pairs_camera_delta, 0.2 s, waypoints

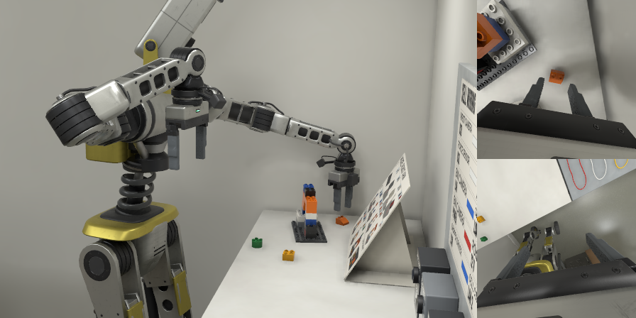R -110 -1 1492, -1 98 21, -41 19 -89, 110. L 342 153 2257, -2 98 22, 71 -14 69, 47. Base. Camera 687, 1 -98 -21

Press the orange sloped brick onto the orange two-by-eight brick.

R: position x=+0 y=+0 z=+0 | L: position x=-1 y=+11 z=+2 | base forward=+0 left=+0 turn_left=+0.0
